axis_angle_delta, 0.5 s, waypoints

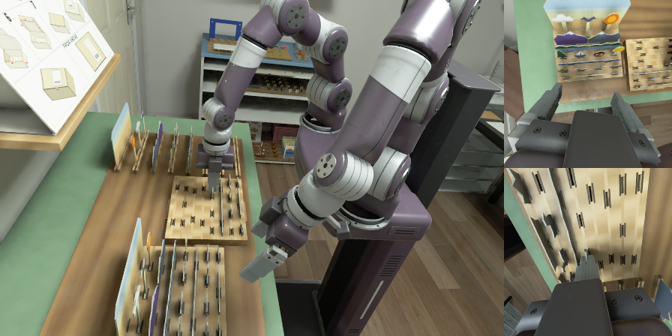R 377 -22 73, 0 -1 -100, 100 2 0, 2. L 302 318 204, 44 -11 -89, -24 -97 0, 94. Base. Camera 399 721 675, -13 -80 -58, -99 7 13

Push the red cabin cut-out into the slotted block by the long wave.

right position: -0.1 0.0 -1.9; rotation: 0.32 -0.94 0.13 0.2; gripper: 0.0
left position: 0.0 0.0 0.0; rotation: 0.76 -0.65 -0.01 0.1
base: 0.0 0.0 0.0
